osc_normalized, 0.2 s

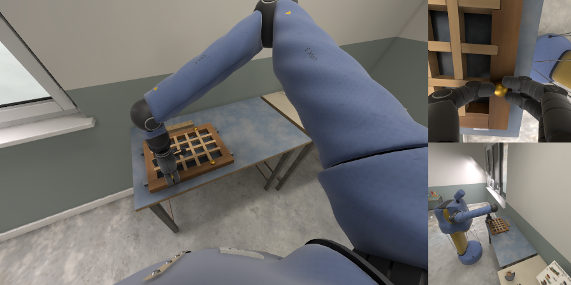R 489 155 40, 1 1 -100, -95 -32 -1, 13, tips 0 -19 158, 15 14 159, -15 20 160. Base. Head -5 47. Camera 135 -9 644, 67 -6 -74, -8 -100 0

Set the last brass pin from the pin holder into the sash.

[0.003, -0.002, 0.007, 0.000, 0.000, 0.000, 1.00, 0.000, -0.037, 0.021, 0.000, 0.027, 0.015, 0.000, 0.045, 0.025, 0.000, 0.000, 0.000, 0.000, 0.000]
